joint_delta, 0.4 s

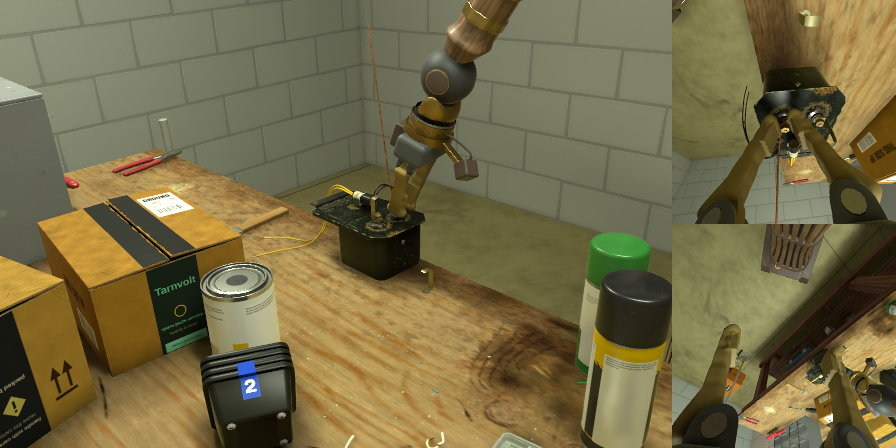R joints 130 10 80 98 128 84 -99, 363 21 379, 0 0 -100, 0 100 0, 100. L joints 123 21 7 93 -30 -12 -5, 563 300 103, 33 -10 -94, 28 96 0, 12. Torso joints 459. Camera 322 1119 468, 36 -83 -42, -93 -37 -6

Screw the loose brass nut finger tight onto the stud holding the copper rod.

R500499500501499499501500 L416677702395419297092496 T501
